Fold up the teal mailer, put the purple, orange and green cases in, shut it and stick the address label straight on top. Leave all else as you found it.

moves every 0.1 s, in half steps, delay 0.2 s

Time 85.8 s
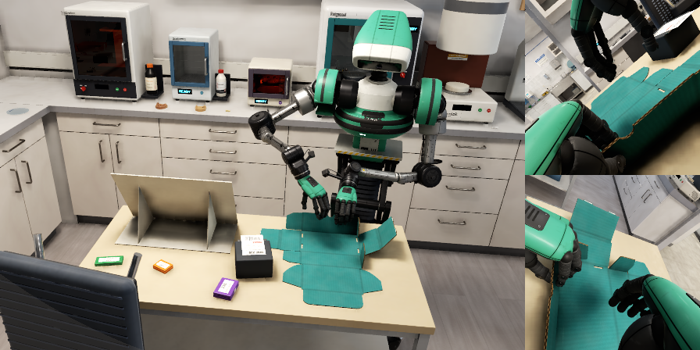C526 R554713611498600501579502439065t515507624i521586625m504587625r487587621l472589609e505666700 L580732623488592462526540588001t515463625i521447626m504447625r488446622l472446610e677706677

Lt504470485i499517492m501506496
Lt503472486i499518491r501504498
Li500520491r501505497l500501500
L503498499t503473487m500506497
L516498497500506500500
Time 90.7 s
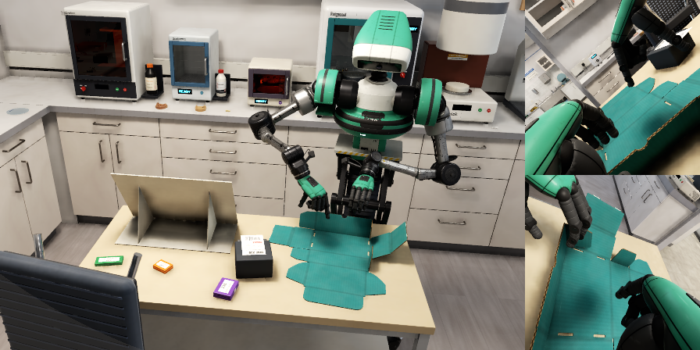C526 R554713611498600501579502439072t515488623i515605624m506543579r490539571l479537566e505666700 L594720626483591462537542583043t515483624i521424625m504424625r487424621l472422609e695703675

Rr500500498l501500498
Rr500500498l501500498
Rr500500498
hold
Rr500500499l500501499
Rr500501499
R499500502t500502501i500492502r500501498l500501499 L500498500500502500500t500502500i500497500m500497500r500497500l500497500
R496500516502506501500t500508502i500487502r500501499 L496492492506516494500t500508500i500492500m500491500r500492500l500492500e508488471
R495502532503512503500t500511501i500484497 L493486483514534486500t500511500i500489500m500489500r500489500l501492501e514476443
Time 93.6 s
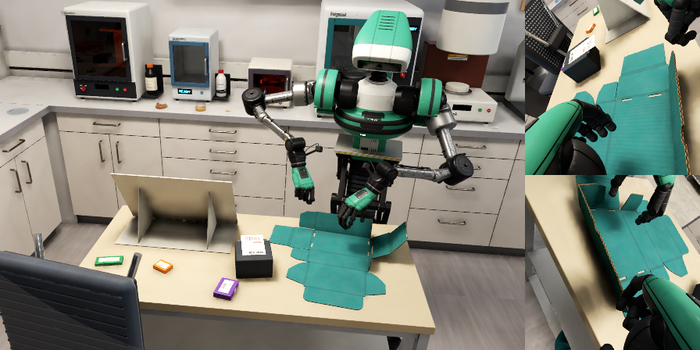C526 R548723648493598518538519410028t516517607i516577608m506543574r490540566l479539559e496649729 L589720604502600501595497532065t515493624i521413625m504413625r487412621l474414610e688683639

R498518506503516503500
R499516504504514501500
R499510502504510501500
hold
hold
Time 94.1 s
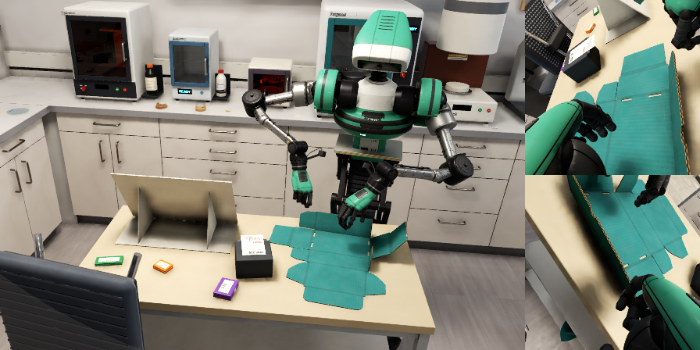C526 R548727650494597523526524406028t516517607i516577608m506543574r490540566l479539559e497652728 L589720604502600501595497532065t515493624i521413625m504413625r487412621l474414610e688683639

hold
R503508492 L499528502
R507514487 L501556503
R506512489500498500500 L502572505l499496499
L503566503
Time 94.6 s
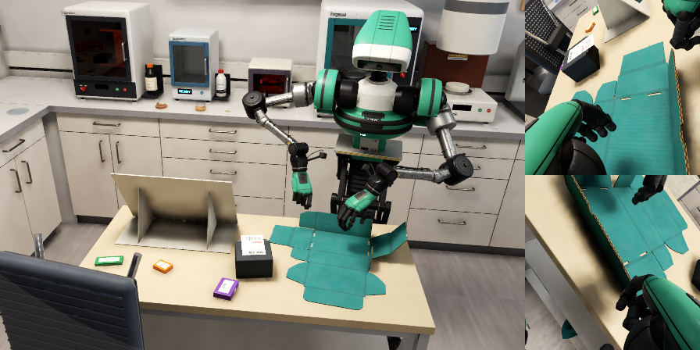C526 R549729648494597523525524406028t516517607i516577608m506543574r490540566l479539559e497655727 L589726604503600501595497532065t515493624i521413625m504413625r487412621l474414610e688684641

L504558512
L504544518
L503528514
L502516507
hold
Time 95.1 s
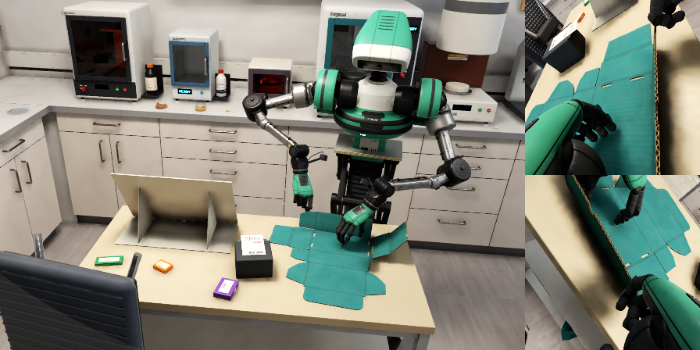C526 R549730648494597523525524406028t516517607i516577608m506543574r490540566l479539559e497655726 L589739607502600501595497532065t515493624i521413625m504413625r487412621l473411609e689688645

L500502500
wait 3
L500504500
L500520500
L500536500m500500501
L504540501m500498501
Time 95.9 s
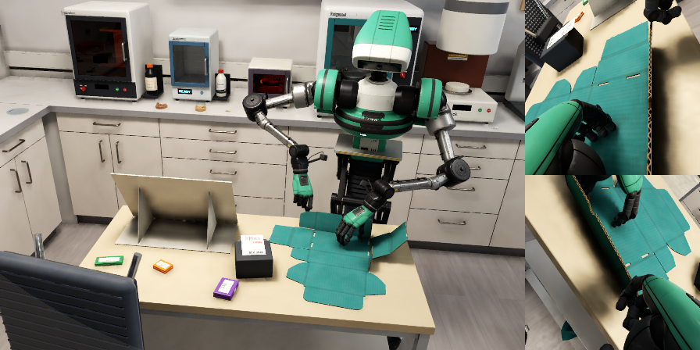C526 R549730648494597523525524406028t516517607i516577608m506543574r490540566l479539559e497655726 L589740607501600501595499532063t515493624i521415625m504415625r487412621l473411609e689689645

hold
L506540500i500496501m500496502
Lt500499501m500495502
Li500494501
Lm500493501
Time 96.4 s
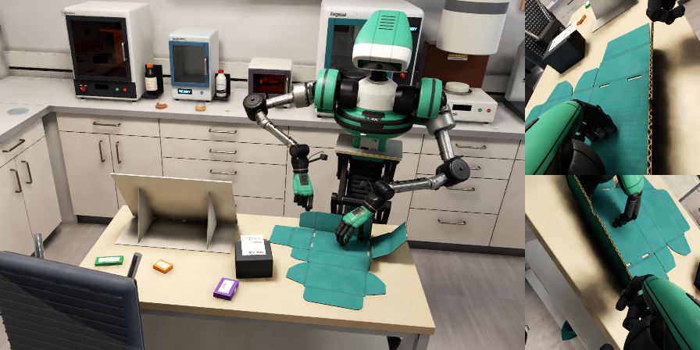C526 R549730648494597523525524406028t516517607i516577608m506543574r490540566l479539559e497655726 L588740607499600500595500532063t515495624i521417625m504417625r487412621l473411609e689689646

Li500493500m500493501
L506542502i500493500m500492501
R497502490500502500500 Lt500498501i500492500
R493506472496504499500 L506540502i500491500m499493501
R488510451494508498500e505516481 Lm499493501
R486514440492510497500 L506538502t500499500i500491499
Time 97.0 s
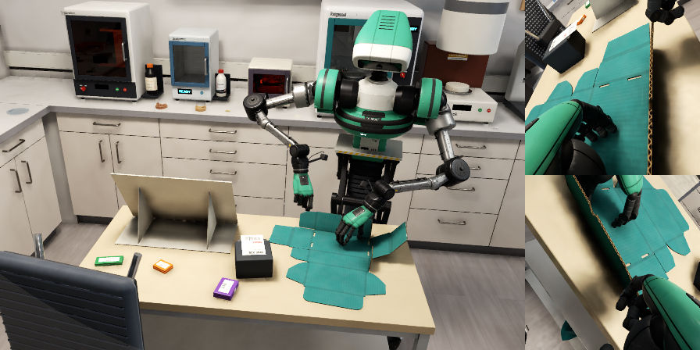C526 R549730647494597522524523406028t516517607i516577608m506543574r490540566l479539559e498656726 L589740607500600500595500532063t515493625i521416626m504414625r487412621l473411609e689689645

R488514434490512499500 Li500490499
R494514428484518496500 L504538499
R502510422480524497500i500501500 Li500498500m500497501
R523508430477528498500 Lt500494500i500506501m500500501
R543506439477528498500 Lt501489500i500510501m500501501
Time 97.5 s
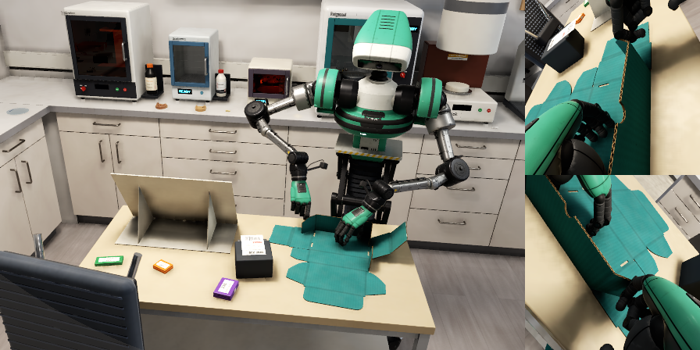C526 R547732630499599511511511401027t516517607i516576608m506543574r490540566l479539559e501664719 L588740607501600500595499532069t515494624i521406625m504414624r487412621l473411609e688688645

R550504454485522501500i500501500 Lt501483500i500513501m500503501
R551502470493514502500
R555502490 Lt501484499i500512500
R552502504500502500500
R534502506
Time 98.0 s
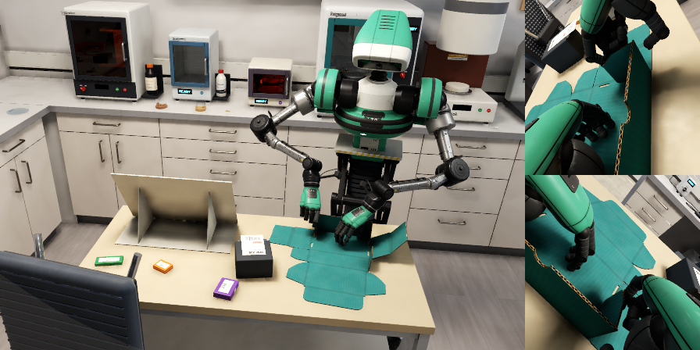C526 R559733620500600500495500400028t516517607i516577608m506543574r490540566l479539559e508676712 L588740607501600500595499532068t515495625i521409625m504415624r487412621l473411609e688688645

R513502500 Lt500487500m500502501
Lt500491500i500507500m500501500
Lt500494501i500505501m500500501
Lt500495501i500504501
Lt500496501i500503501m500499501
Lt500497500
R498504493 Lt500498500i500502500
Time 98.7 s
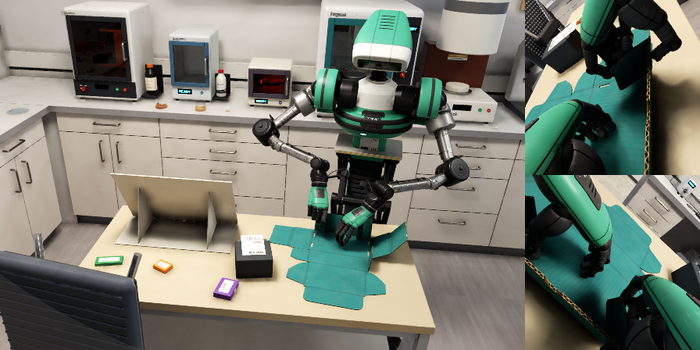C526 R564733622500600500495500400028t516517607i516577608m506543574r490540566l479539559e510678711 L588740607500600500595499532064t515492625i521412625m504415625r487412621l473411609e688688645

Lt500499500
hold
Ri500499500 Lm500498501
Rm500500501 L509538503t500499500
Rt500501500i501494500 Li500501500
Ri501489500
Ri502488500
Ri502488500m500500499
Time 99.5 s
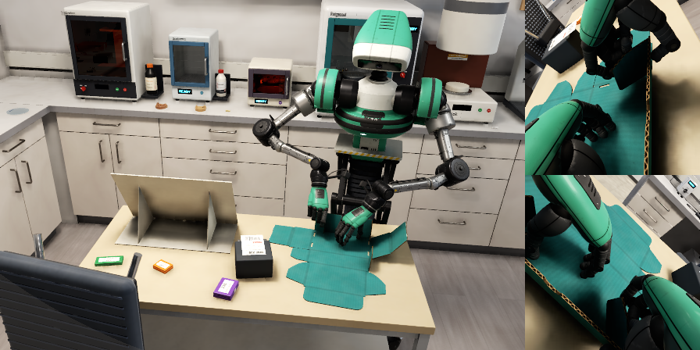C526 R563733621500600500495500400027t516517607i516574608m506543575r490540566l479539559e510678711 L588740607500600500595500532064t515493624i521412625m504415625r487412621l473411609e688689645

Rt500504499i500500499
Rt500510497i500499497m500500497r500500497l500500498
Rt501514496i501495495m500500497
Rt501511497i501492496m500500497r500500497l501500497
Rt502509499i501492498m500500497r500500497
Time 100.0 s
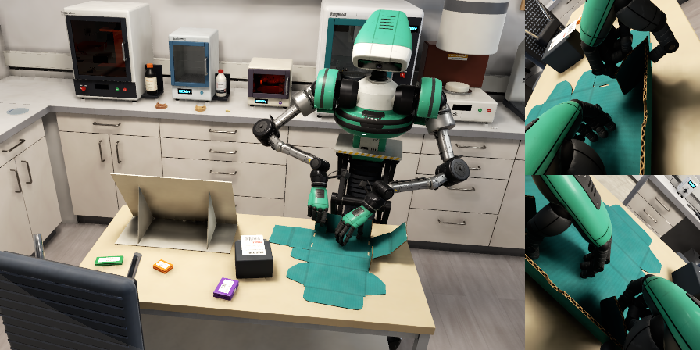C526 R563734621500600500495500400017t516523606i518566606m506543573r490540565l479539558e510678711 L588740607500600500595500532064t515493624i521412625m504415624r487412621l473411609e688689645

Rt501505500i500495500m500500497r500500497l501501498
Rt501505499m500500497r500500497l500500498
Rt501506498i500497500m500500497r500500497l500500498
Rt501507497i501496498m500500497l500500498
Rm500500497r500501497l500501498
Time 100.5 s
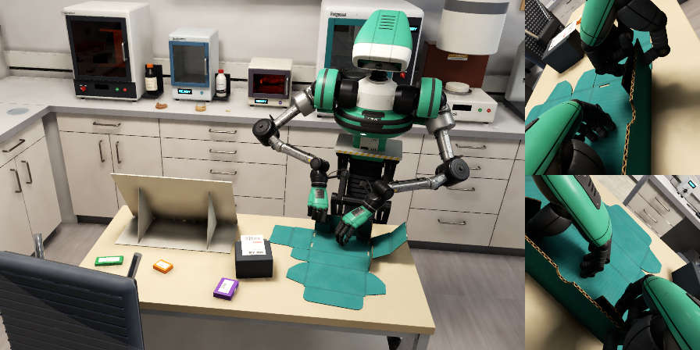C526 R563734622500600500495500400004t517531605i519557605m506544569r490540560l479540555e510678711 L588740607500600500595500532064t515493624i521412625m504415624r487412621l473411609e688689645

Rt501509497i501493499m500500497l500501498
Rt500498501i498506504m500499500r500501501l501500500
Rt500501501i498507505m500497507r500499506l500499505
R499502496t500501501m500497508
Rt500503500i499502501m500499508
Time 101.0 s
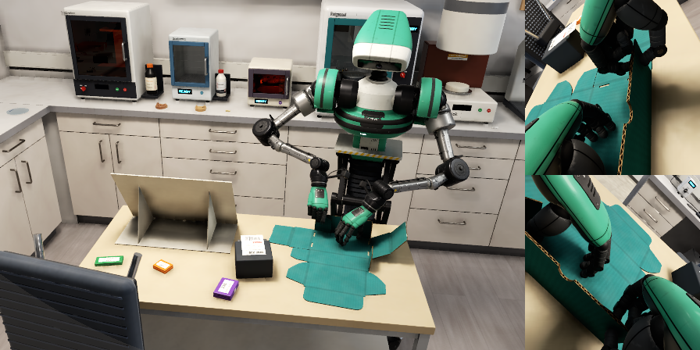C526 R563733622500600500495500400002t517533606i519556606m506545567r491541558l479540553e510678711 L588740607500600500595500532064t515493624i521412625m504415624r487412621l473411609e688689645

Rm500501506r500500502l500500502
Ri500499499r500500502l500500502
Rt500503499m500501503
Rr499500502
Rt501504499m500500501
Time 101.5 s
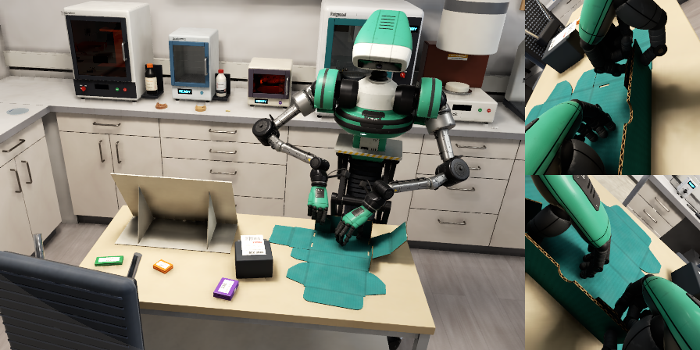C526 R563733622500600499495499400004t517533607i518560608m506544577r491540565l478539559e510678711 L588740607500600500595500532064t515493624i521412625m504415624r487412621l473411609e688689645

Rr500501501
Rt501504499m499500500
R499504496503500499500m499500499
Rt500505498
R500504494m500499498
hold
